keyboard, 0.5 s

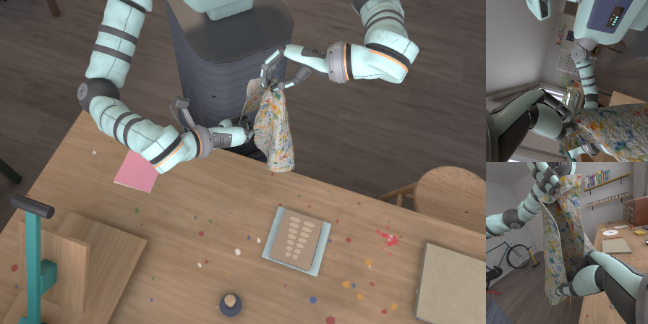R 7 723 479, 29 50 82, 95 0 -33, 0, tips 11 31 106, 14 43 105, 3 42 106. L 57 575 456, -59 78 -20, 74 43 -52, 0, tips 13 -33 103, 16 -46 105, 3 -46 105. Camera 968, 1 89 46, 100 -1 0

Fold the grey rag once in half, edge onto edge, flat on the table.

R> d3 f1 L> x1
